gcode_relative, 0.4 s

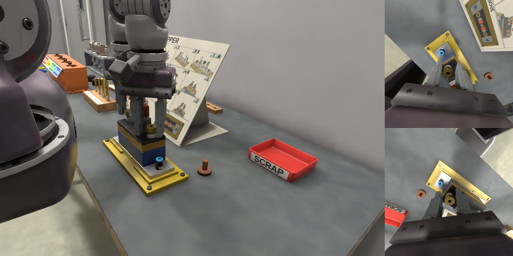R 290 -54 112, 1 0 -100, -72 69 0, 34. L 304 66 112, 1 0 -100, 73 -69 0, 34. Base. Camera 90 -442 317, 57 71 -42, 80 -60 6

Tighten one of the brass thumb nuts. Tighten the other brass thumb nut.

T1 G91 G1 X6.3 Y-2.7 Z-0.5 A0.0 B0.1 C36.6 S38.5
T2 G91 G1 X-6.7 Y3.7 Z0.2 A0.0 B0.0 C37.0 S38.7
